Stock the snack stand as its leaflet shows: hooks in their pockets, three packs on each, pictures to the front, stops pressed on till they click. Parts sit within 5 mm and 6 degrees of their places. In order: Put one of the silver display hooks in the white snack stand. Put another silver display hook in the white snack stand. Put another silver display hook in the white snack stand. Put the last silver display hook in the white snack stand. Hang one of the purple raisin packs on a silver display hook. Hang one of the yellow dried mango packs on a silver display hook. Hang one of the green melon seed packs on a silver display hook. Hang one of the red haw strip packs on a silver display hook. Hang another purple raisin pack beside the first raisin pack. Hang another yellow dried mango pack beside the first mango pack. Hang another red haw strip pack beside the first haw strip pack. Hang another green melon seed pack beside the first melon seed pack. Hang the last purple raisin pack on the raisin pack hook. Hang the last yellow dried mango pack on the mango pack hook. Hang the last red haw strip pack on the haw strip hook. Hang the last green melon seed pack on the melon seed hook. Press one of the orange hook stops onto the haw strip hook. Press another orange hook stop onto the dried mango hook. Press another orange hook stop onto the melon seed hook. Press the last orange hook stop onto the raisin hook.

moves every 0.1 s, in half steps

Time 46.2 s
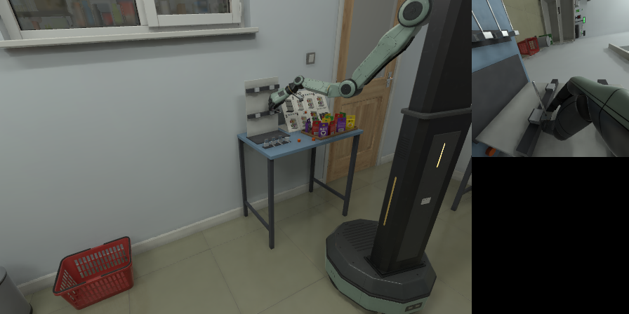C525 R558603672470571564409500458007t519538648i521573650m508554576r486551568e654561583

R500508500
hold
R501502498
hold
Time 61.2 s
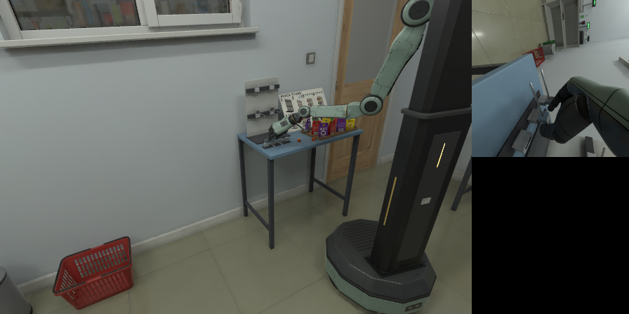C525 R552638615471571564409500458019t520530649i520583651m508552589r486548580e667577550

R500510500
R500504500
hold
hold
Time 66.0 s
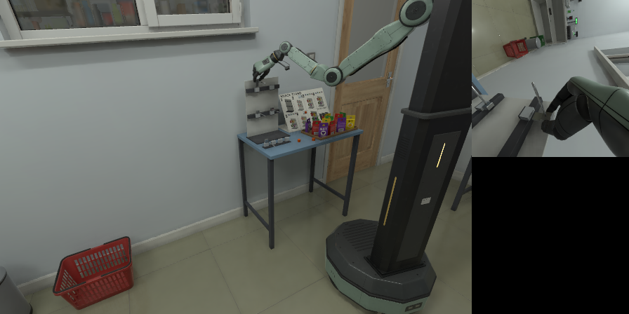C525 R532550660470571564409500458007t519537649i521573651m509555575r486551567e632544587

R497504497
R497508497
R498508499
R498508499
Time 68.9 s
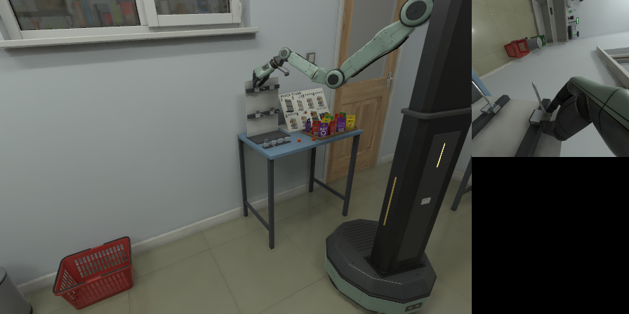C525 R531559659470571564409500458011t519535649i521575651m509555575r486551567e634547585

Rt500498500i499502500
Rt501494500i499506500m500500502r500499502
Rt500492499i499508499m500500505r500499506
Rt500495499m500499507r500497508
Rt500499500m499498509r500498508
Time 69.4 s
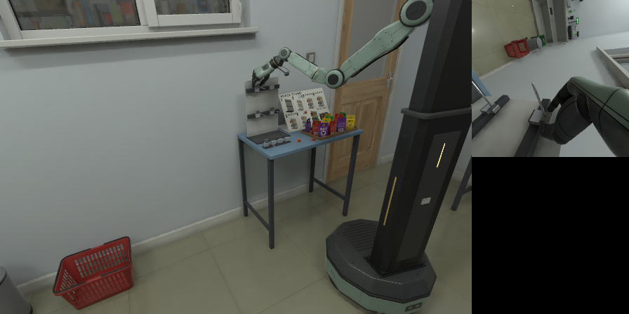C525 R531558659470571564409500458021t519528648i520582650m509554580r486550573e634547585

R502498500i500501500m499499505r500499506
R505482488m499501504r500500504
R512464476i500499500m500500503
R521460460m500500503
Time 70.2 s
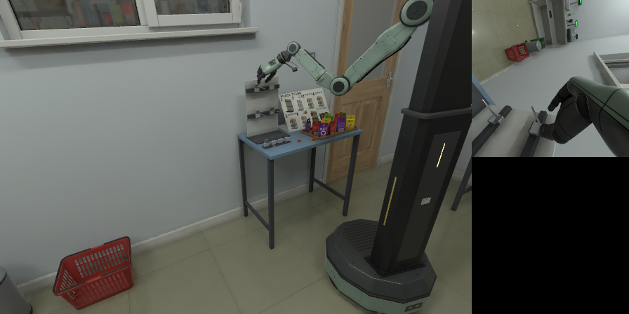C525 R541552640471571564409500459020t519529649i520583650m508553589r486549579e639557575

R529572406
R516594419
R505606431500500500500
R499612440
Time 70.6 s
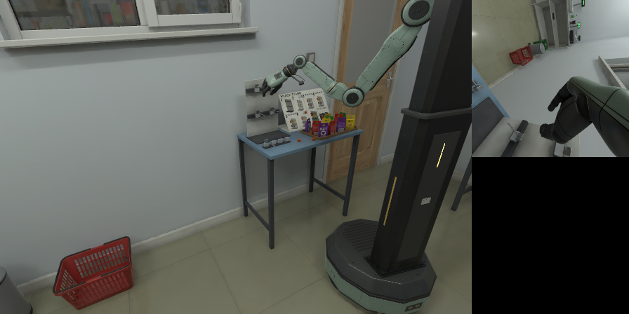C525 R545571622471571565409500459020t519529649i520583650m508553589r486549579e651569560

R498614445
R497616447
R497616449
R497614455
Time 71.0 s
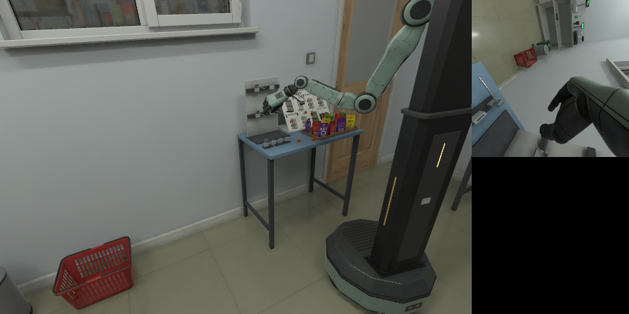C525 R544597610471571565409500459020t519529649i520583650m508553589r486549579e661575550

R496610462
R495600472
R496588483500498500500
R493572498
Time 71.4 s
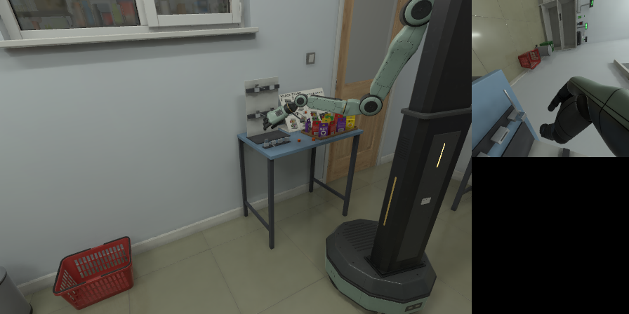C525 R543619603471571565409501459020t519529649i520583650m508553589r486549579e664577547

R492558508499498502500
R493542514
R495528514
R496514507
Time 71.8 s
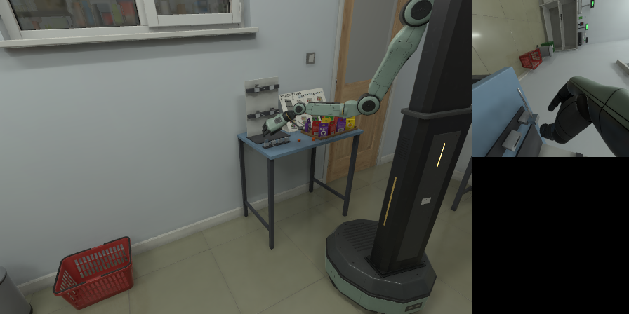C525 R542630606470571564409500458020t519529649i520583650m508553589r486549579e662576548

hold
hold
hold
hold
R498514509
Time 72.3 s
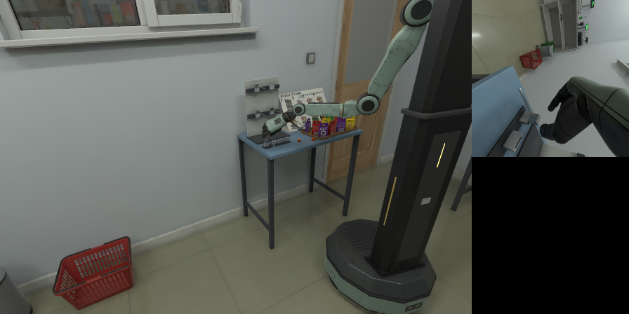C525 R541630606470571564409499458020t519529649i520583650m508553589r486549579e662576549

R496528516500500498500
R496532516
R495528512
R497526505
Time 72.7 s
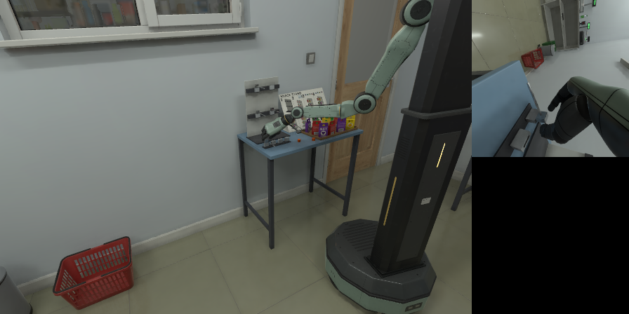C525 R540637609471571564409500458020t519529649i520583650m508553589r486549579e658574551

R499518502
R500510502
hold
R500500500
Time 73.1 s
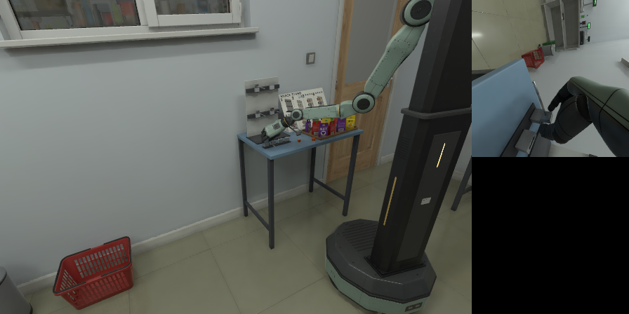C525 R540639610471571564409500458020t519529649i520583650m508553589r486549579e657574552

hold
Rt500502500i500499500
R500500500502498500500t500506500i500495500
R500502498
Rt500505500i500495500
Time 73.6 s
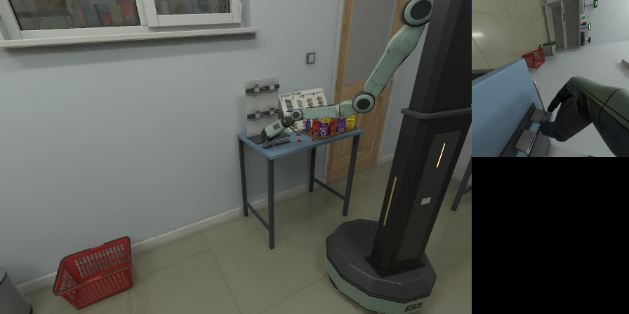C525 R540640609470571564410501457012t520534649i520579650m508553589r486549579e657574552

Rt500505500i501495500
Rt500504500i501495500
Rt500505500i501495500
Rt500502499i500498499
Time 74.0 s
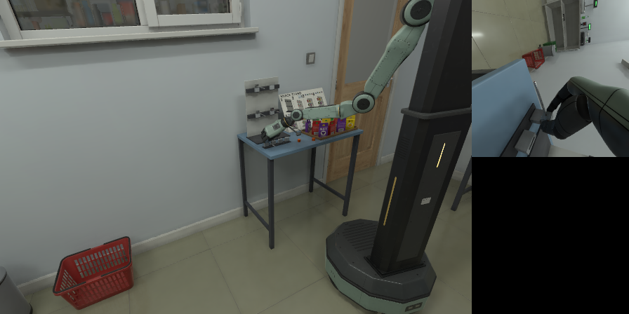C525 R540640609470571564410501457008t520537649i521576651m508553589r486549579e657574551

Rt500507498i500494498m500500498r500500499
Rt501511496i501489496m500500496r500500496
Rt501513496i502488496
R500496500m500500496r500500496
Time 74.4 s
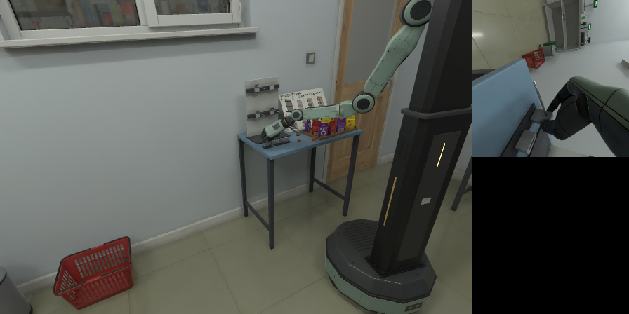C525 R540640609470571564410501457006t520539648i521575650m508553586r486549576e657574552

R500482500m500500496r500500497
R500466500m500500496r500500497
R500454500m500500496r500501497
R500446502
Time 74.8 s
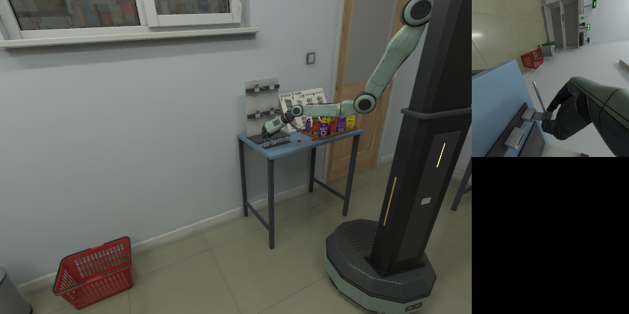C525 R540632609470571564410501457006t520539648i521575649m508553581r486549572e659575551

R506432517m500500496r500501497
R513420536
R522410554500502502500m500500497r500501497
R528402567m500501497
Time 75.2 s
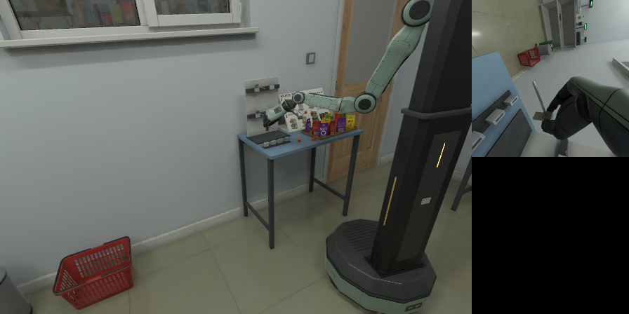C525 R544613618470570565409500458006t520539648i521575649m508553577r486550569e660575552

R532402574500502502500
R534402576r500501499
R534402576
R534400574502502500500
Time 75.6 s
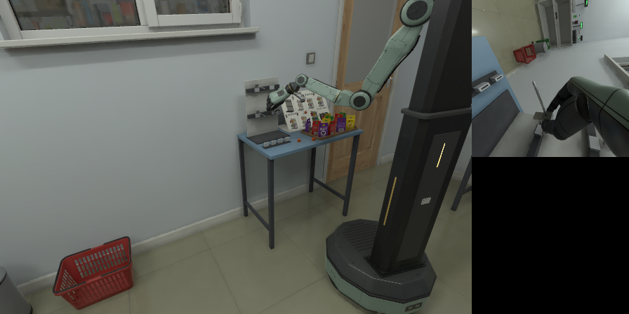C525 R551591635469569565409499458006t520539648i521575649m508554575r486551568e659573560

R533398572
R533398570500502500500
R530396569
R526394568
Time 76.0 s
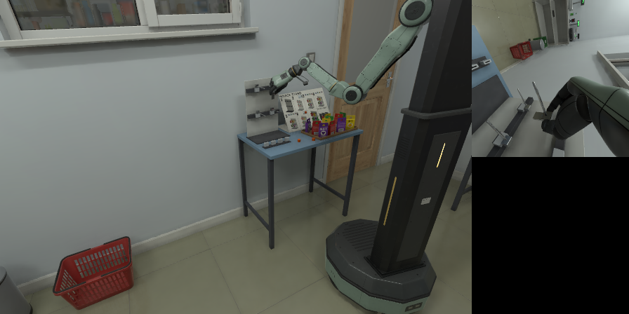C525 R558569650469569566409499459006t520539648i521575649m508554575r486551568e655567571

R522398562498500499500
R519406559
R512422555500500498500
R505444552500500498500
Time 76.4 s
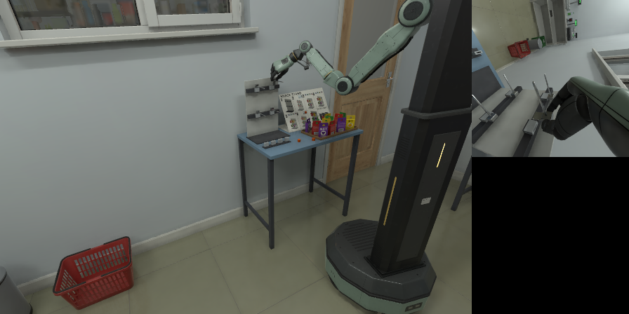C525 R561550662470570565409499458006t520539648i521575649m508554575r486551568e649557586

R498472548
R490498542
R488512534500500500500
R490514525
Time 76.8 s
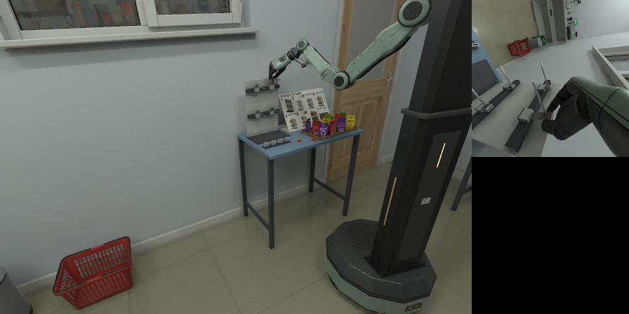C525 R559549671470571564409500458006t520539648i521575649m508554575r486551568e647551592

R495508512
hold
hold
hold
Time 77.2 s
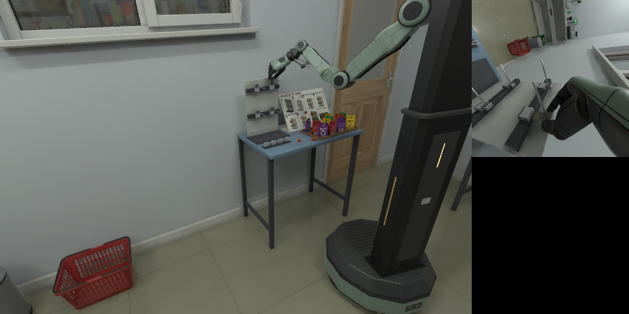C525 R559550672470570564409499458006t520539648i521575649m508554575r486551568e647551593

hold
hold
R500502500
R501506498
R501508498
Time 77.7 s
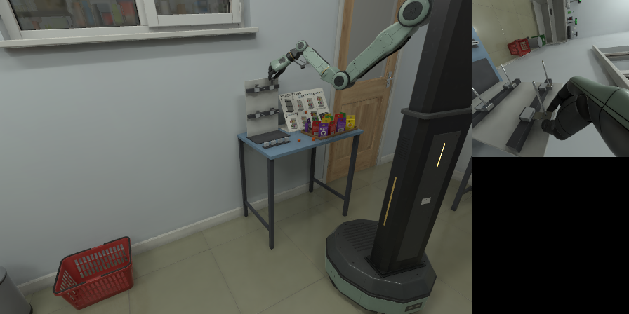C525 R559551672470570564409499458006t520539648i521575649m508554575r486551568e647551592

R500510498
R500510498
R500510500
R500508500
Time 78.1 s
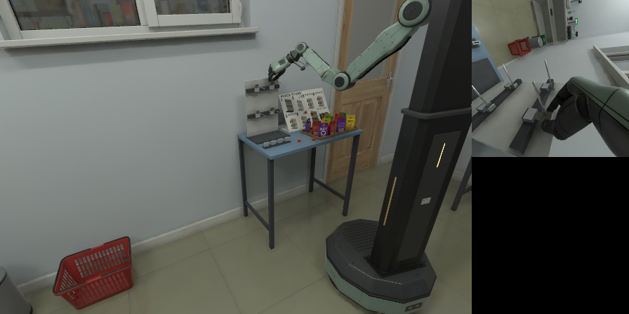C525 R559553672470570564409499458006t520539648i521575649m508554575r486551568e648552592

R500508500
R500510500
R500510500t502512497
R502510500
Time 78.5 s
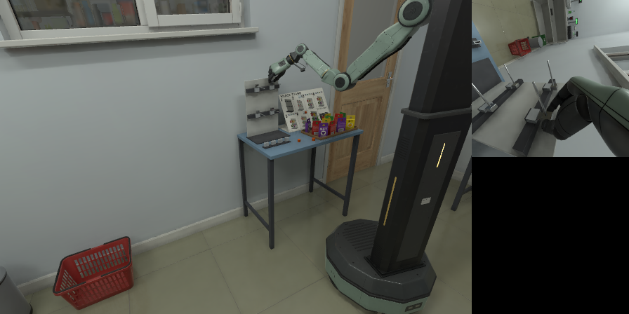C525 R559556672470570564409499458006t520539648i521575649m508554575r486551568e648553591

R502510500
R500510500
R500508500
R500508498
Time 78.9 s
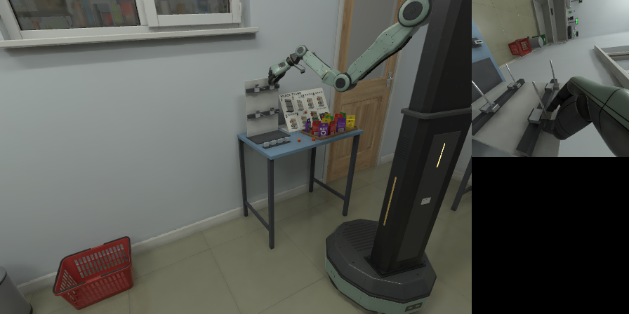C525 R559558672470570564409499458006t520539648i521575649m508554575r486551568e648554590

R500510498
R500508500
hold
R500500500
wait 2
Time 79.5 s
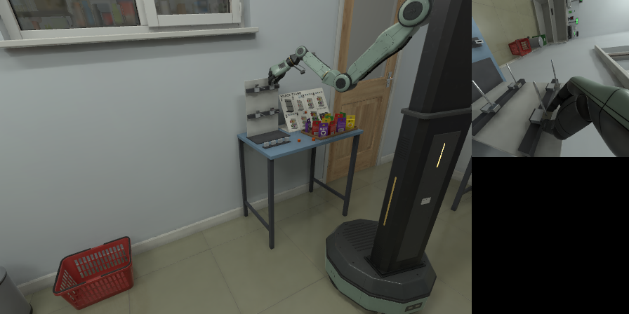C525 R559559672470570564409499458006t520539648i521575649m508554575r486551568e649554590

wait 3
R501498498t502508498i501493498
Rt500502500i500498500
Rt500499500i500501500
hold
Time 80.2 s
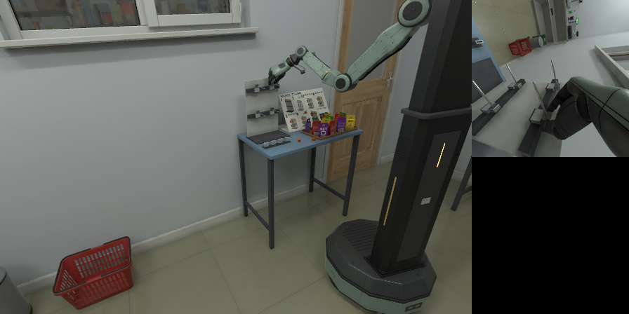C525 R559559672470570564409499458008t519538649i521576650m508554575r486551568e649554590

Rt500499500
Rt500499500i500501500
Rt500496500i499504500
Rt500492500i499507500m500499505r500498504
Rt500493500i499505500m500498509r500497507
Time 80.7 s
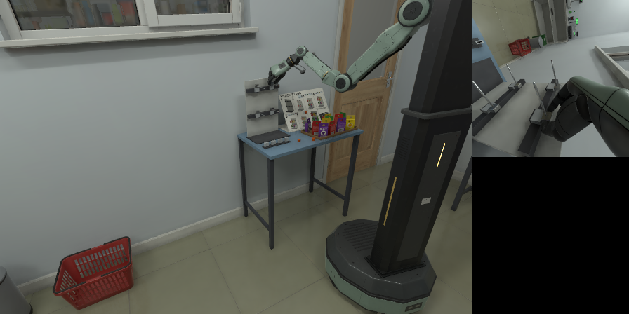C525 R559559671470570564409499458014t519533649i520580650m508554576r486551568e649554590

Rt500496500m500498509r500497508
R501496498m500498505r500499507
R505480488m500499504r500500505
R511464481500498498500m500500503
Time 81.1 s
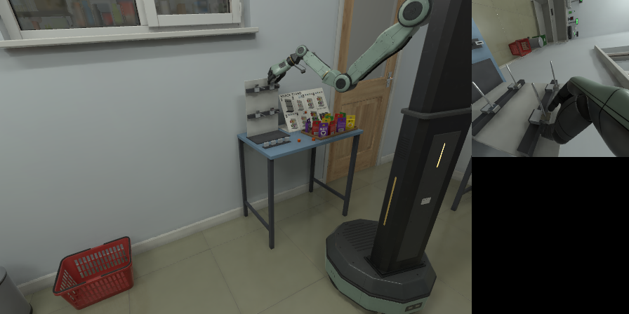C525 R560557670470570564409499458018t519529649i520583650m508551585r486548578e649554590

R528458480499496494500r500500502
R546464488499490488500m500501502
R570496507498480478500m500501502
R589532525498472468500
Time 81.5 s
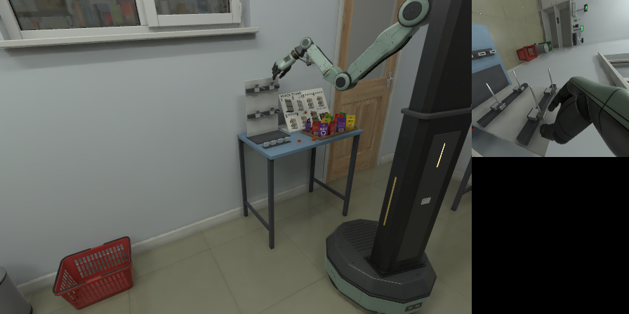C525 R570551668471573562414508450019t519529649i520583650m508552588r486548579e650552593

R593558534496468462500m500501502
R588574535496468460500
R581582535494470460500
R579584535494472462500
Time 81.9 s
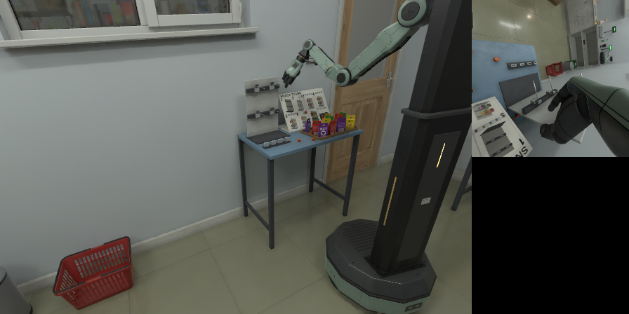C525 R590566675479582554433529431019t519529649i520583650m508552590r486548579e654548601

R579586533496472462500
R577586534497470464500
R576584532497472464500
R573582529497474464500
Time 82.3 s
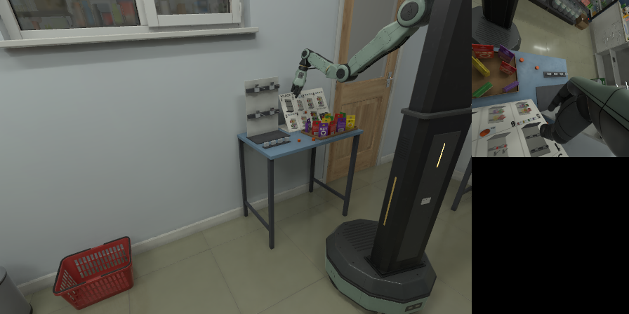C525 R607586682491587548460541418019t519529649i520583650m508552590r486548579e656543607

R566574522496476468500
R557564520497478472500
R550554518500480475500
R542544512499484482500
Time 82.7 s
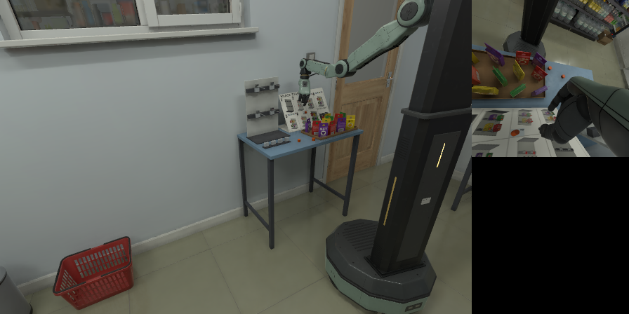C525 R621601687502589545485545412019t519529649i520583650m508552590r486548579e656537611

R529532509500490485500
R520522507501492489500
R511510503
R504502499500500498500
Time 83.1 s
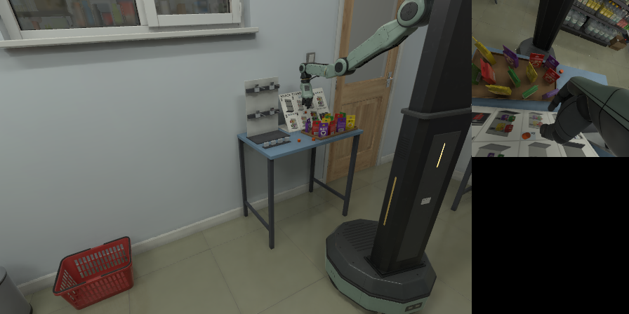C525 R626606689505589546495546411019t519529649i520583650m508552590r486548579e655536612

hold
hold
hold
R510496498502510501500
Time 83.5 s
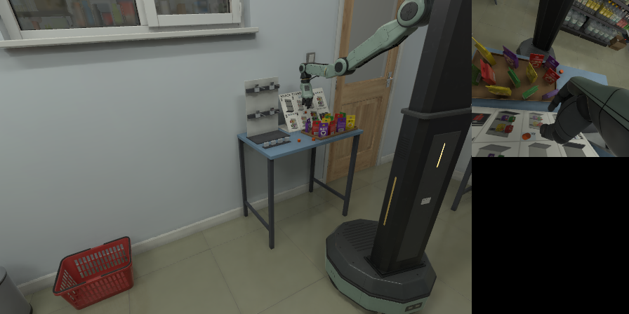C525 R626606688506589546494546411019t519529649i520583650m508552590r486548579e655535612

R521494493503522505500
R533492485504532509500
R545486482505542511500
R552484478507548513500
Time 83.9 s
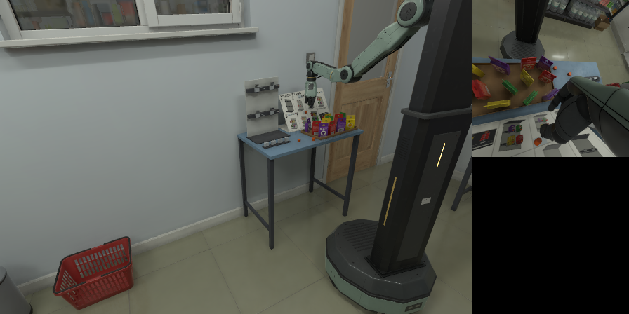C525 R635603685512588547466548419019t519529649i520583650m508552590r486548579e662546607

R554484478508552514500
R558482475508554514500
R559480474508556514500
R559482474508556514500
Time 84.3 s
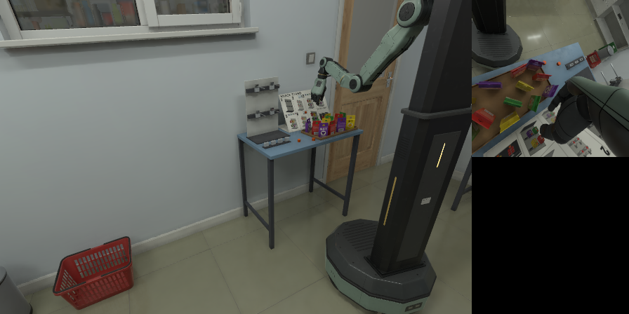C525 R648599679522587545432546444019t519529649i520583650m508552590r486548579e673558597

R556482475507552513500
R550484477507546513500
R543486481507542511500
R537488484504536507500
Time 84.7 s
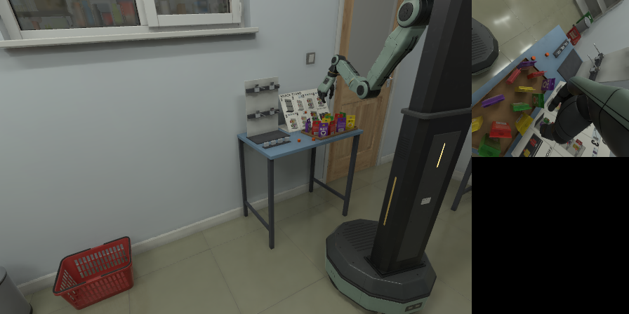C525 R659595674529587541413541473019t519529649i520583650m508552590r486548579e680566587

R529490486504528507500
R522492490503520505500
R517494494501514504500
R510498498500508502500
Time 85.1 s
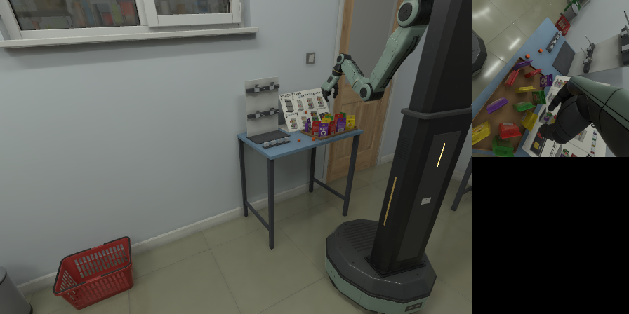C525 R663593672531587538408538487019t519529649i520583650m508552590r486548579e683568583

hold
hold
hold
hold
R503500497501512504500t500504500i500498500
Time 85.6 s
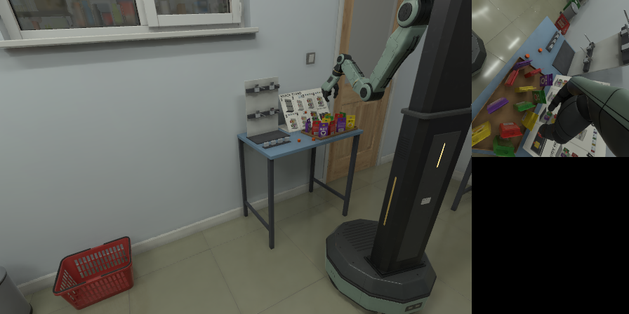C525 R663593672531587538408538489019t519529649i520583650m508552590r486548579e684569583

R505502495502524508500t500505500i500495500
R508502492503534512500t500505500i501491500
R512502489503544514500t500505500i500496500
R515504486504552517500t500504500i500496500
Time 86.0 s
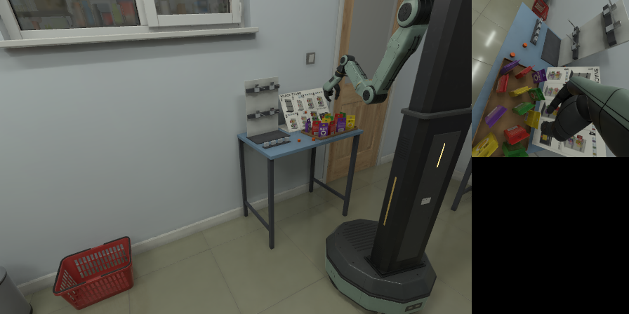C525 R666594670533590530406529517010t519536649i521576650m508552590r486548579e685571578

R515504486505556519500t500500499i500499500
R517502485505558519500t501503499i501495499m500500498r500500499
R517502485505558519500t500501500i500499500m499500500r500500501
R517504485505558519500t500501500i500499500r500500501
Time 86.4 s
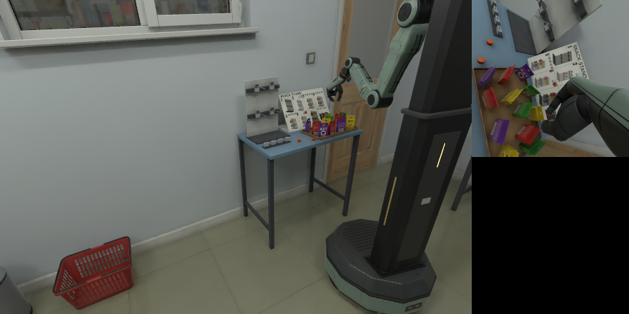C525 R669595666530594519420513559006t520538648i521573650m508552589r486548579e687576568

R516504483505558519500t500505499i500495499m500500498r500500498
R516504483505558519500t501511497i502489497m500500496r500500496
R519504485505558519500t500499500i500501500m500500501r501500500
R519506485505558519500t500501500i500500501m500500501r500500501
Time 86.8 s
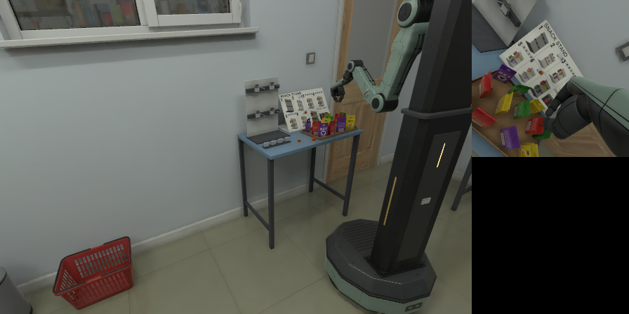C525 R673596662521597510453501588000t520543647i522569649m508552588r487548578e688578557

R518506483505558519500t499494502i498507502m500500503r500500503
R518506483505556519500
R520510482505556519500
R518516483504554517500i500502500
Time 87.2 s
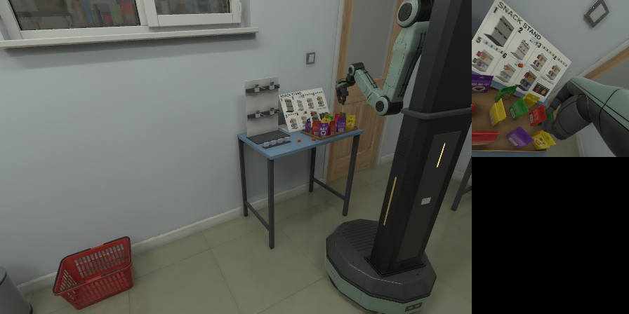C525 R677598658509599507496493600005t519539648i521573650m508553590r487548580e689580548

R516522483504550515500
R513536486505540513500
R510550491504530509500
R505556495501516506500
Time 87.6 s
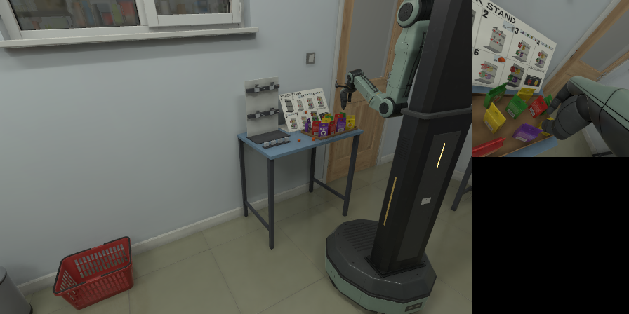C525 R679607656502600509525491597005t519539648i521574650m508553590r487548580e689581541

R501552498
R500544500
R500532500
R500516500
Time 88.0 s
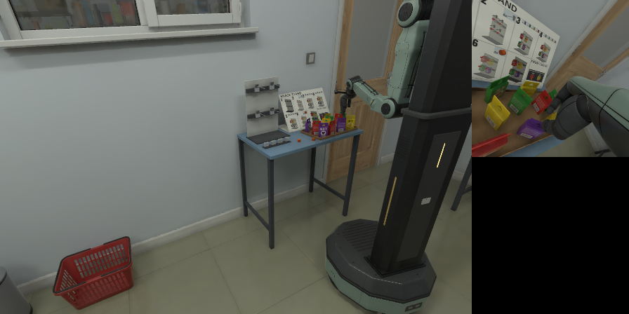C525 R679616656501600508525492596005t519539648i521574650m508553590r487548580e690581538

R500504500
hold
hold
R500520500
R502538501
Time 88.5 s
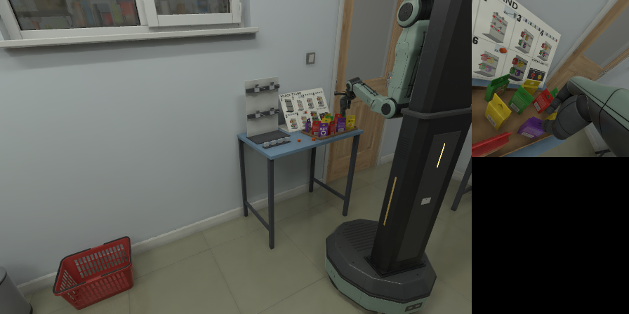C525 R679619656501600508525491596005t519539648i521574650m508553590r487548580e690581538

R502540501
R500530502
R500516500
hold
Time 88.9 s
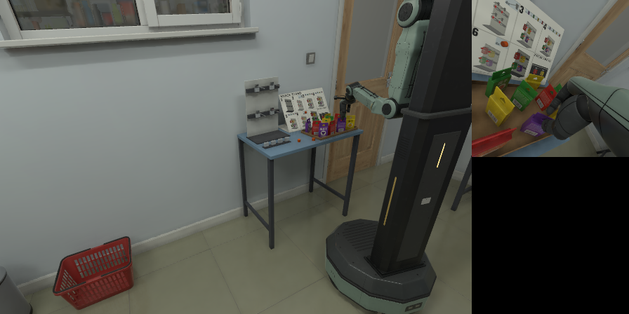C525 R680624656501600508525491596005t519539648i521574650m508553590r487548580e690581537

R500500500
hold
R500500500500502500500t500501500
R498500500t500505500i500496500
R499502502
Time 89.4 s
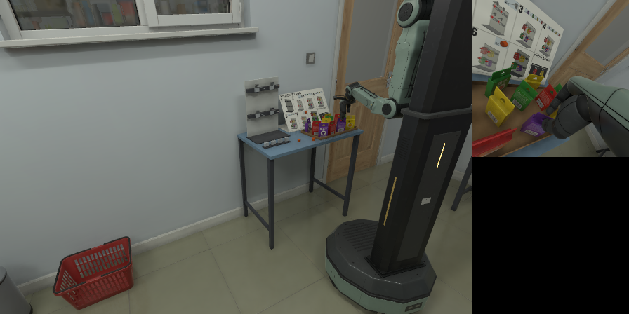C525 R679625656502600509526491596002t519541649i521572650m508553590r487548580e690581537

hold
R500500500t500504500i500496500
Rt500504500i500496500
Rt500504500
